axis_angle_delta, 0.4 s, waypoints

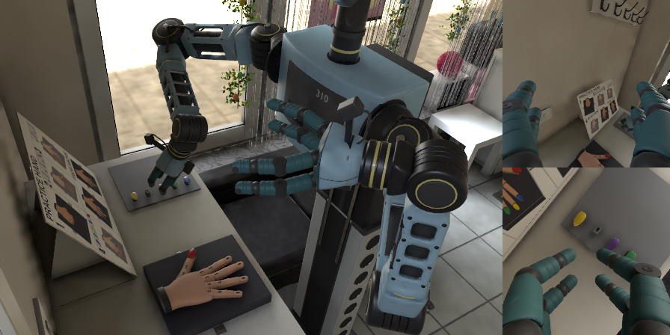R 379 -248 999, 24 -33 -91, -81 -59 -1, 22, tips 19 -19 132, 19 19 131, -19 19 132, -19 -19 131. L 411 230 1451, 61 -79 -10, -78 -62 11, 112, tips 19 66 131, 19 -66 131, -19 -66 131, -19 66 131. Base. Camera 695 618 1804, -44 -63 -63, -85 53 6

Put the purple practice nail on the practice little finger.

right position: -1.7 -6.9 -0.7; rotation: -0.01 0.01 -1.00 34.1; gripper: 2.3; index: 0.0 0.0 0.0; middle: 0.0 0.0 0.0; ring: 0.0 0.1 0.0
left position: 0.0 0.0 0.0; rotation: 0.53 -0.71 0.47 0.1
base: 0.0 0.0 0.1
